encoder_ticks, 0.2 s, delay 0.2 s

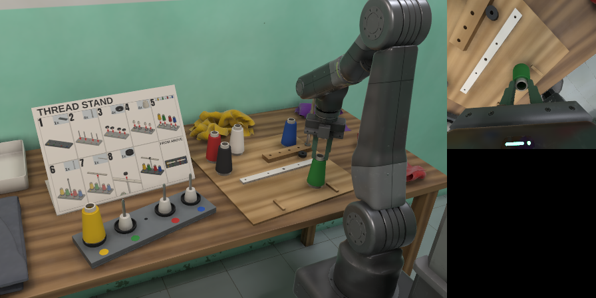R joints 6 19 104 0 57 34, 419 -103 117, 0 0 -100, -64 -77 0, 26. Torso joints 356. Base. Camera -488 649 777, 78 -37 -50, -41 -91 3
2116,2265,3232,2048,2696,2435,26,356,0,0,2048

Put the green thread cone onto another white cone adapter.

2021,2213,3215,2048,2765,2530,20,357,0,0,2048
